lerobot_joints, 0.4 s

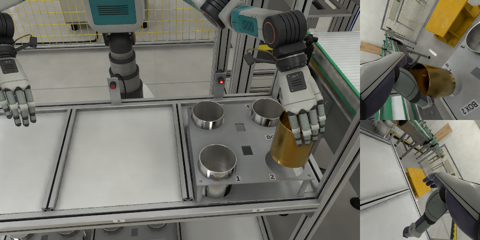R joints 83 55 -66 106 60 -63 15, 630 -199 193, 23 -12 -96, 83 54 13, 93, tips 14 -22 116, 22 116 112, 4 117 116, -13 117 112, -28 113 90. L joints 92 31 -37 32 36 -70 -23, 770 472 228, -1 34 -94, -99 10 4, 88, tips 15 4 123, 21 -100 120, 4 -99 123, -12 -96 120, -28 -94 102. Torso joints 277. Camera 1269 150 733, -73 7 -68, 9 100 1
{"right_j1.pos": 82.7, "right_j2.pos": 54.7, "right_j3.pos": -66.0, "right_j4.pos": 106.5, "right_j5.pos": 60.0, "right_j6.pos": -63.3, "right_j7.pos": 15.5, "right_grip.pos": 100, "right_thumb_x.pos": 14.1, "right_thumb_y.pos": -21.9, "right_thumb_z.pos": 115.6, "right_index_x.pos": 21.7, "right_index_y.pos": 115.6, "right_index_z.pos": 111.9, "right_middle_x.pos": 4.1, "right_middle_y.pos": 116.9, "right_middle_z.pos": 115.8, "right_ring_x.pos": -12.9, "right_ring_y.pos": 117.1, "right_ring_z.pos": 111.8, "right_little_x.pos": -28.3, "right_little_y.pos": 112.5, "right_little_z.pos": 90.1, "left_j1.pos": 92.1, "left_j2.pos": 30.8, "left_j3.pos": -36.7, "left_j4.pos": 31.6, "left_j5.pos": 36.0, "left_j6.pos": -70.0, "left_j7.pos": -23.1, "left_grip.pos": 95, "left_thumb_x.pos": 14.8, "left_thumb_y.pos": 3.9, "left_thumb_z.pos": 123.0, "left_index_x.pos": 21.5, "left_index_y.pos": -100.2, "left_index_z.pos": 120.0, "left_middle_x.pos": 4.3, "left_middle_y.pos": -98.7, "left_middle_z.pos": 122.8, "left_ring_x.pos": -12.1, "left_ring_y.pos": -96.1, "left_ring_z.pos": 119.8, "left_little_x.pos": -28.3, "left_little_y.pos": -94.4, "left_little_z.pos": 101.7, "t1.pos": 277.2}

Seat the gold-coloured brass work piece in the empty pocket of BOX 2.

{"right_j1.pos": 82.7, "right_j2.pos": 54.8, "right_j3.pos": -66.0, "right_j4.pos": 106.5, "right_j5.pos": 60.0, "right_j6.pos": -63.3, "right_j7.pos": 15.5, "right_grip.pos": 100, "right_thumb_x.pos": 14.9, "right_thumb_y.pos": -22.1, "right_thumb_z.pos": 115.4, "right_index_x.pos": 21.7, "right_index_y.pos": 115.6, "right_index_z.pos": 112.0, "right_middle_x.pos": 4.1, "right_middle_y.pos": 116.9, "right_middle_z.pos": 115.7, "right_ring_x.pos": -12.9, "right_ring_y.pos": 117.2, "right_ring_z.pos": 111.8, "right_little_x.pos": -28.2, "right_little_y.pos": 113.0, "right_little_z.pos": 90.4, "left_j1.pos": 88.7, "left_j2.pos": 31.8, "left_j3.pos": -36.4, "left_j4.pos": 34.7, "left_j5.pos": 35.9, "left_j6.pos": -68.7, "left_j7.pos": -21.7, "left_grip.pos": 79, "left_thumb_x.pos": 14.1, "left_thumb_y.pos": -47.9, "left_thumb_z.pos": 114.0, "left_index_x.pos": 20.2, "left_index_y.pos": -81.8, "left_index_z.pos": 123.1, "left_middle_x.pos": 4.7, "left_middle_y.pos": -80.6, "left_middle_z.pos": 122.8, "left_ring_x.pos": -10.9, "left_ring_y.pos": -88.0, "left_ring_z.pos": 120.8, "left_little_x.pos": -28.3, "left_little_y.pos": -94.4, "left_little_z.pos": 101.7, "t1.pos": 277.4}
